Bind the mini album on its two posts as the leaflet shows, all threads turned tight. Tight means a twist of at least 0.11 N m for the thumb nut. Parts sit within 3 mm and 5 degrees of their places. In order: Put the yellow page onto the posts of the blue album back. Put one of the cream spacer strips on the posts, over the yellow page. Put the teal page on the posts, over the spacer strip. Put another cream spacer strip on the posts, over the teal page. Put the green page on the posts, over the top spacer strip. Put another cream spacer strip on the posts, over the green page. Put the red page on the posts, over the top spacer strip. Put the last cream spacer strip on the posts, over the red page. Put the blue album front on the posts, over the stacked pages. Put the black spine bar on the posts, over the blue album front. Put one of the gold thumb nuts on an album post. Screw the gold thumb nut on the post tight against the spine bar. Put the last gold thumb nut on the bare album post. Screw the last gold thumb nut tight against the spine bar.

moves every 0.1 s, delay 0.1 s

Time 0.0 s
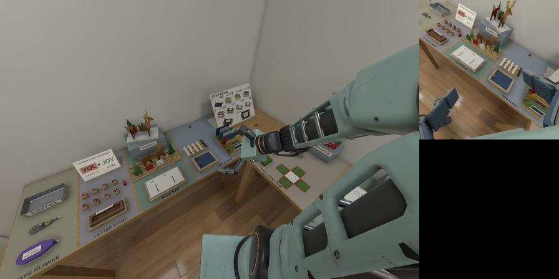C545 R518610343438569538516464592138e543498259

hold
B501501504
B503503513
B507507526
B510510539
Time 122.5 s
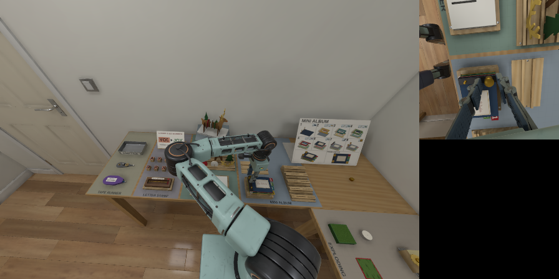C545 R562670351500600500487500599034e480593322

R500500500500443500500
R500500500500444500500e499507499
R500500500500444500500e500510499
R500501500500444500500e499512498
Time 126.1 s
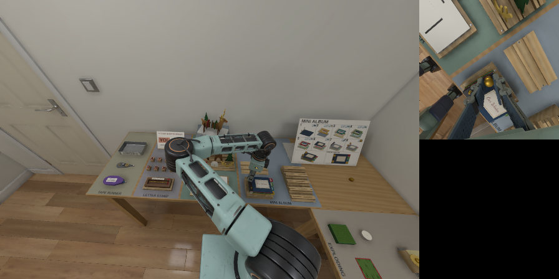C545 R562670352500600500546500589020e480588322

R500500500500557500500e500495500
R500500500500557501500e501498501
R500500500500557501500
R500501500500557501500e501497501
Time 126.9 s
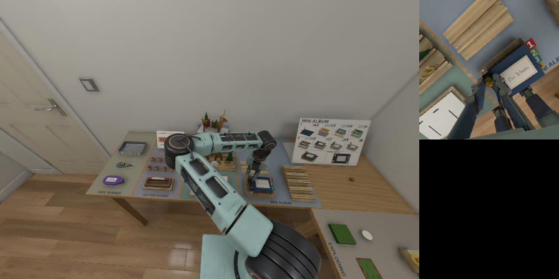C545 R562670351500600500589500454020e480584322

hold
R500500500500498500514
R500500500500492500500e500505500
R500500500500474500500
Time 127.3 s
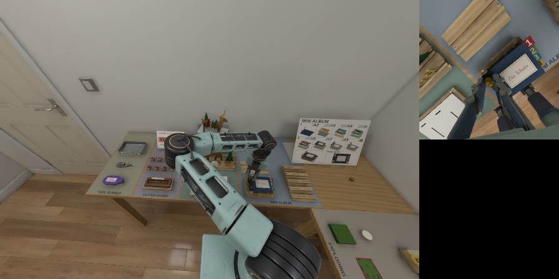C545 R562670351500600500588500453021e480583322

R500500500500454500500e500504500
R500501500500445500500e499504500
R500500500500444500500e499506500
R500500500500444500500
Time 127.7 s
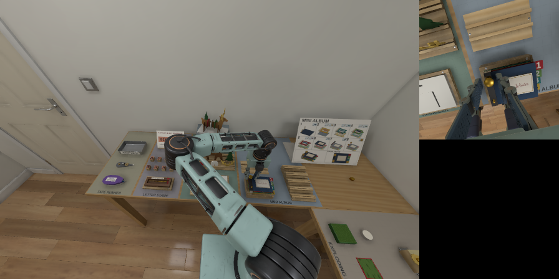C545 R562670351500600500600500509034e480586322

R500501500500443500500e500505500
R500500500500443500500
R500500500500444500500e499504500
R500500500500443500500e499508499
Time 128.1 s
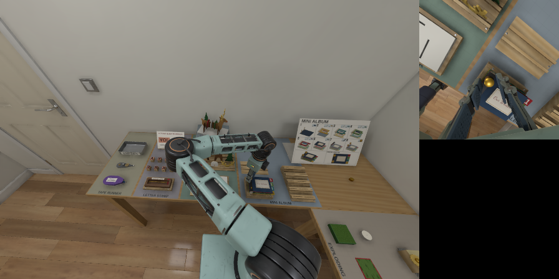C545 R562670351500600500559500581034e480587322

R500500500500443500500
R500500500501444500500e499505499
R500500500501443500500
R500500500500443500500e498506499
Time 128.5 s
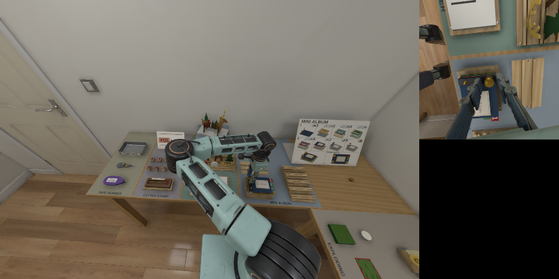C545 R562671351500600500477500597034e480591322

R500500500500443500500e500507500
R500500500500444500500e499509499
R500499500500444500500
R500500500500443500500e499507499
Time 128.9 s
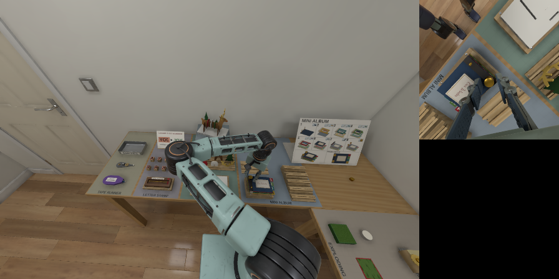C545 R562670351500600500411500546034e480593322

R500501500500444500500
R500501500500444499500e499508498
R500500500500444500500e499511498
R500500500500443500500
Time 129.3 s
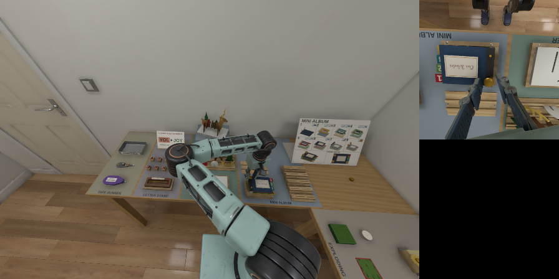C545 R562670351500600500407500463034e480595321

R500500500501442500500e501509499
R500500500501443500500
R500500500500448500478e500509499
R500500500500467500500
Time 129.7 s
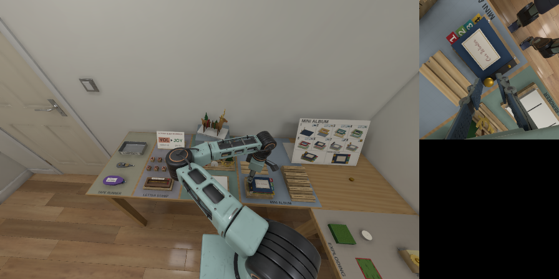C545 R562670351500600500467500406034e480599321

hold
hold
hold
R500500500500500500500
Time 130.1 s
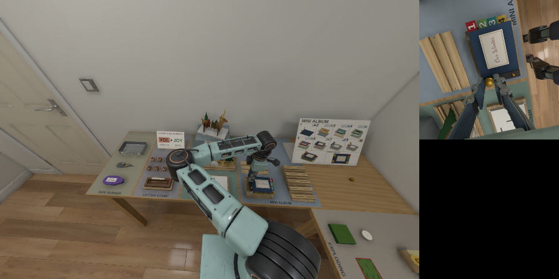C545 R562670351500600500496500400021e480601321

R500500500500504500500
R500500500500524500500e499496500
R500500500500545500500e501495501
R500500500500555500500
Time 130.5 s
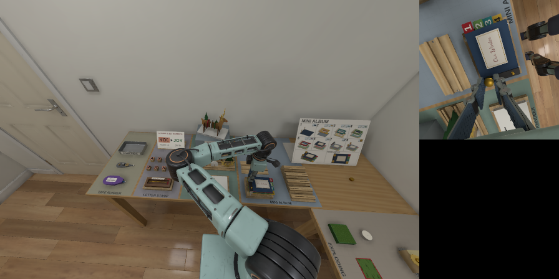C545 R562670351500600500481500402021e480600321

R500500500500557500500e500491501
R500500500500557500500e501494501
R500500500500558501500e501492502
R500500500500558501500e501492502
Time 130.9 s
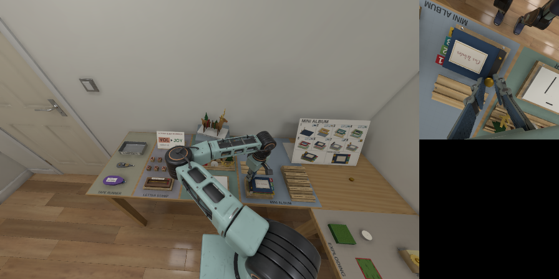C545 R562670351500600500414501449021e479597321

R500500500499556501500
R500500500499557501500e501493502
R500500500500557500500
R500500500500556500500e499494500
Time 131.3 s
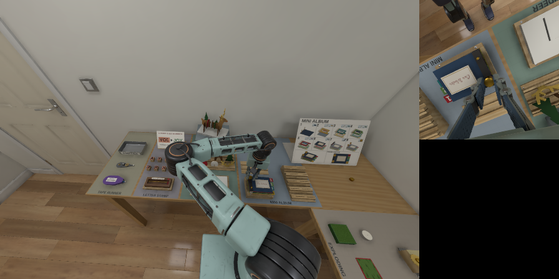C545 R562670351500600500406500533021e480593322

R500500500500557500500e501494501
R500500500500557500500e502496501
R500500500500557500500e501494501
R500501500500556500500e502495501
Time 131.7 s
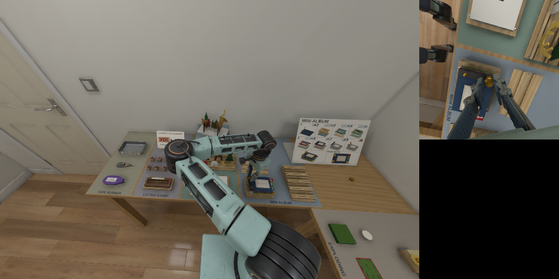C545 R562670351500600500464500593021e480591322

R500500500500558500500e501495501
R500500500500558500500e501495501
R500500500500557500500e502495501
R500500500500557500500e502495501
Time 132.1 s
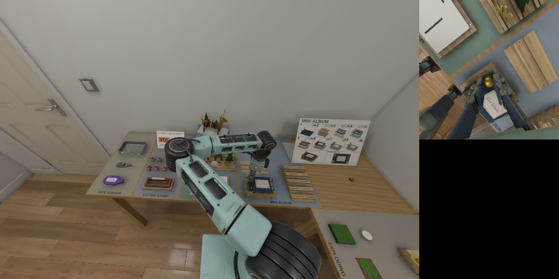C545 R562670351500600500547500588021e480588322

R500500500500557500500e500496500
R500500500500557500500e500496500
R500500500500557501500e501497501
R500500500500558501500
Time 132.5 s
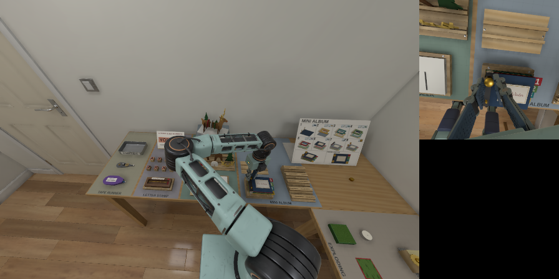C545 R562670351500600500597500523021e480586322

R500500500500553500500e500496500
R500500500500533500500
R500500500500512500500
hold
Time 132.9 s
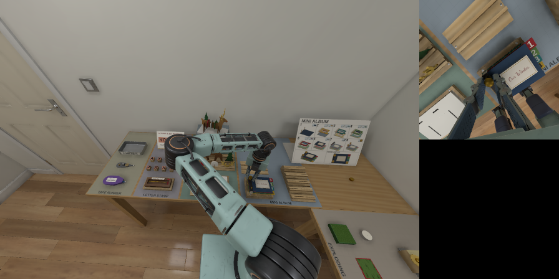C545 R562671351500600500589500453021e480585322

hold
R500500501500498500513
R500500501500493500500
R500500500500474500500e500503500
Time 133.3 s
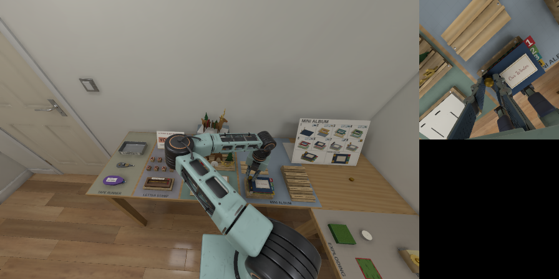C545 R562671351500600500588500452021e480584322

R500500500500454500500e500506500
R500500500500445500500
R500501500500443500500e500503500
R500500500500443500500e500506500
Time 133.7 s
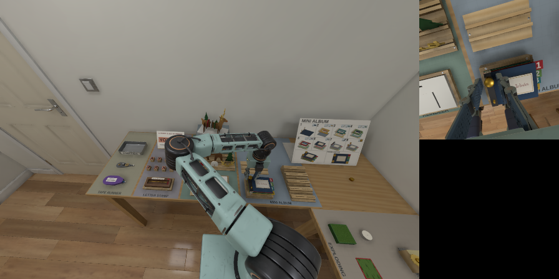C545 R562670352500600500600500498034e480585322

R500500499500444500500e500506500
R500500500500444500500e499504500
R500501500500443500500e498504499
R500500500500443500500e498504499
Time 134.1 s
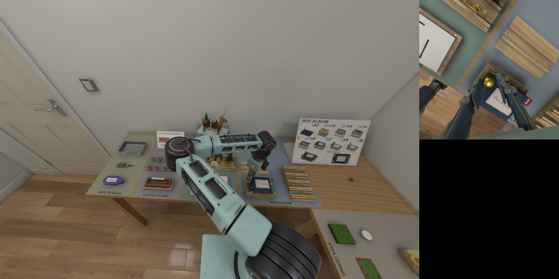C545 R562671351500600500567500574034e480588322

R500500500500444500500
R500500500500444500500e499507499
R500500500500444500500e499510499
R500500500500444500500e499508499
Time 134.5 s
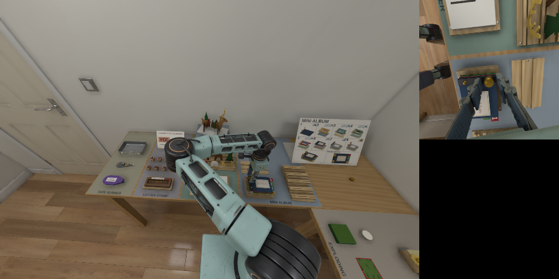C545 R562670352500600500477500597034e480589322

R500500500500443500500e501506500
R500500500500443500500e499506499
R500500500500443500500e499506499
R500500500500443500500e499506499
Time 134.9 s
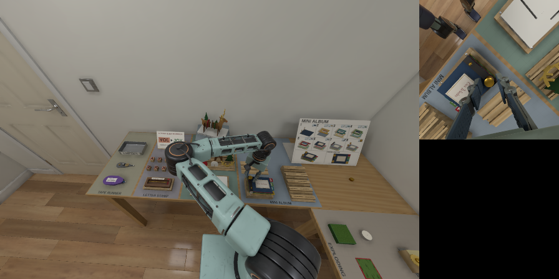C545 R562671351500600500417500556034e480593322

R500500500500443500500e500509499
R500500500500443500500
R500500500500443500500e500508499
R500500500500443500500
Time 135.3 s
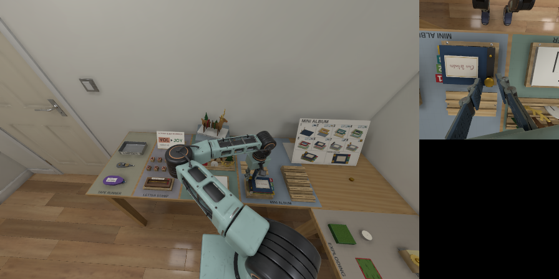C545 R562671351500600500407500464034e480596321

R500500500500443500500e501511499
R500500500500444500500
R500501500500448500479e501510499
R500500500500467500500
